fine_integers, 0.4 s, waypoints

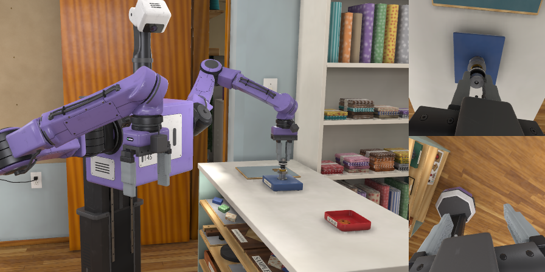R 415 -355 232, 0 0 -100, 0 -100 0, 94. L 276 549 119, 0 0 -100, 75 67 0, 25. Base. Camera 1087 -1041 506, -59 79 -17, 80 61 1
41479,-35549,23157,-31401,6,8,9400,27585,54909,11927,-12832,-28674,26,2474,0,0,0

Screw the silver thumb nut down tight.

41469,-35539,23167,-31398,8,11,9400,27575,54930,11929,-15099,-27576,51,1661,-1,0,1
